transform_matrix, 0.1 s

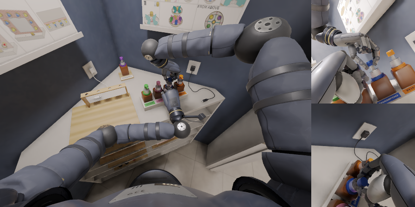R 595 -102 1012, 1 -3 -100, 38 -93 4, 14, tips 11 32 123, 23 61 125, 6 60 125, -10 43 56, -22 42 51. L 527 -99 985, 86 7 -51, -49 -16 -86, 0, tips 21 -44 80, 18 -48 124, 6 -44 74, -10 -41 66, -22 -39 60. Camera 125 -4 1394, 62 -3 -78, -4 -100 0
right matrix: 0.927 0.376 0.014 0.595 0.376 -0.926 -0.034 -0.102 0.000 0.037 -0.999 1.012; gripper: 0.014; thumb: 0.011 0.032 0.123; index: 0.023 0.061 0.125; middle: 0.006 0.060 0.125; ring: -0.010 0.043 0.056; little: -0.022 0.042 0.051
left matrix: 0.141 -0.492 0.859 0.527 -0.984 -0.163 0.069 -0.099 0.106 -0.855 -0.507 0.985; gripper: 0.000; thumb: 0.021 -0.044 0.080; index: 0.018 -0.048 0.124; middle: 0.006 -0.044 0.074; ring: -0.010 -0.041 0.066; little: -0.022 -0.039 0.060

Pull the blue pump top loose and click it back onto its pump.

right matrix: 0.926 0.377 0.012 0.595 0.377 -0.925 -0.032 -0.101 -0.001 0.034 -0.999 1.009; gripper: 0.019; thumb: 0.012 0.029 0.123; index: 0.022 0.064 0.125; middle: 0.007 0.063 0.125; ring: -0.010 0.044 0.055; little: -0.021 0.041 0.051
left matrix: 0.141 -0.493 0.859 0.527 -0.984 -0.162 0.068 -0.099 0.106 -0.855 -0.508 0.985; index: 0.017 -0.047 0.124; middle: 0.006 -0.043 0.075; ring: -0.010 -0.040 0.067; little: -0.022 -0.039 0.059
